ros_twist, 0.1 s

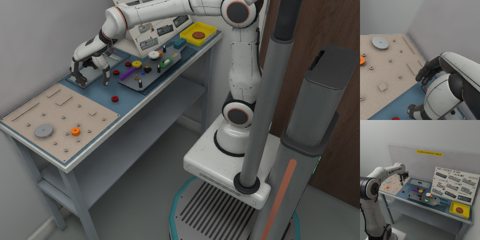R 604 170 92, 1 -2 -100, 89 46 0, 65, tips 21 23 177, 34 109 178, 8 109 178, -14 57 94, -30 56 84. Base. Camera -232 810 872, 40 -59 -70, -83 -56 0

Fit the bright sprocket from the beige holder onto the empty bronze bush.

twist: {linear: {x: 0.033, y: 0.276, z: -0.001}, angular: {x: 0.01, y: 0.02, z: 0.75}}
gripper: {position: 0.065}
thumb: {thumb_x: 0.000, thumb_y: 0.000, thumb_z: 0.000}
index: {index_x: 0.000, index_y: 0.000, index_z: 0.000}
middle: {middle_x: 0.000, middle_y: 0.000, middle_z: 0.000}
ring: {ring_x: 0.000, ring_y: 0.000, ring_z: 0.000}
little: {little_x: 0.000, little_y: 0.000, little_z: 0.000}
cmd_vel: {linear: {x: 0.000, y: 0.000}, angular: {z: 0.00}}
